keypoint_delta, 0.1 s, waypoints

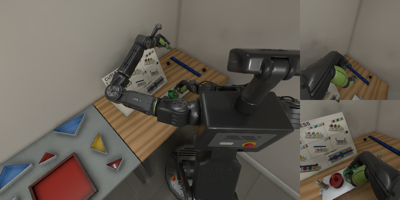R 113 771 609, -73 69 -5, -7 0 100, 6, tips 15 31 124, 16 59 125, 7 45 63, -10 42 56, -22 42 51. L 80 564 807, 76 64 10, 12 1 -99, 18, tips 15 -24 124, 15 -70 126, 7 -44 74, -10 -40 66, -21 -39 59. Base. Camera 886, -5 81 58, 100 6 0

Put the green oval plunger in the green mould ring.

R499502499496499535504499524t501513496i502487495m500500500r500500500l501500500 L500500500500500505501500496t500499500i501499500m500500500r500500500l499500500 B500500500
